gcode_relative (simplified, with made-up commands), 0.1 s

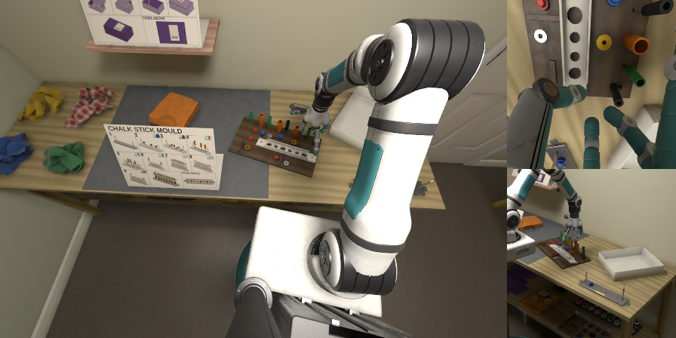R 577 69 164, 0 -1 -100, 52 -85 1, 29, tips 0 -23 147, 113 -36 129, 13 18 146, -13 18 146, -113 -36 129. Base. Head 12 64. Camera 3 200 895, 43 9 -90, 21 -98 0

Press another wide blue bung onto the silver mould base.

G91 G1 X8.3 Y19.5 Z-10.5 A0.3 B0.0 C-4.7 S29.4
